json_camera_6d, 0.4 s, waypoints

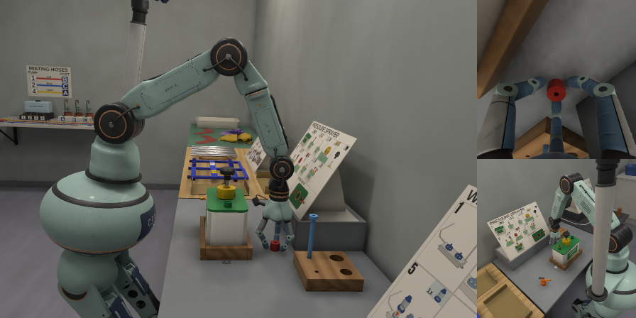R 115 266 1141, -5 97 23, 96 -2 30, 41, tips 0 -29 147, 25 14 147, -25 14 147. Base. Camera 1278, 5 -97 -22
{"arm": {"position": [0.115, 0.266, 1.141], "rotation": [-0.292, -0.232, 0.928, 0.955, -0.017, 0.296], "gripper": 0.041, "thumb": [0.000, -0.029, 0.147], "index": [0.025, 0.014, 0.147], "middle": [-0.025, 0.014, 0.147]}, "base": [0.000, 0.000, 0.000]}

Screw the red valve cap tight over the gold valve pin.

{"arm": {"position": [0.114, 0.269, 1.141], "rotation": [-0.292, -0.232, 0.928, 0.955, -0.018, 0.296], "gripper": 0.031, "thumb": [0.000, -0.023, 0.147], "index": [0.020, 0.011, 0.147], "middle": [-0.020, 0.011, 0.147]}, "base": [0.000, 0.000, 0.000]}
